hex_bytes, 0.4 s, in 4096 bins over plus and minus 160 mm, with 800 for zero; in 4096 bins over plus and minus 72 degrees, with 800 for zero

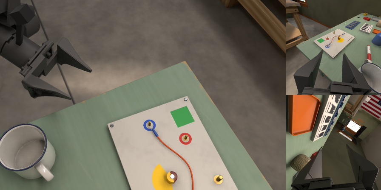R 34 437 -389, 90 30 30, 0 -70 71, 75. L -112 437 271, 83 34 -44, -50 10 -86, 61. Camera 1365, 2 87 49, 100 -2 0

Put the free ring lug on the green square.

8008008008008008000008217ACA556F77E3C284E8
